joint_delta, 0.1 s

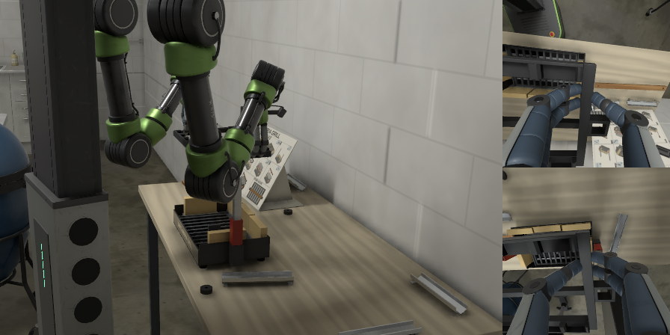R joints -29 10 124 30 -99 147, 432 41 341, 2 5 -100, -25 -97 -6, 10, tips 0 -13 143, 12 13 144, -12 14 145. L joints 18 2 133 -36 -105 -142, 406 402 340, 1 5 -100, 25 97 5, 9, tips 0 14 144, 12 -13 146, -12 -13 146. Torso joints 794. Base. Camera -461 -1259 728, 54 80 -26, 83 -56 2

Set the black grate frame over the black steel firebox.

R491480507486517506490t500526485i500479490m500476488 L500485495503520505491t500471484i500527486m500525487 B500500500
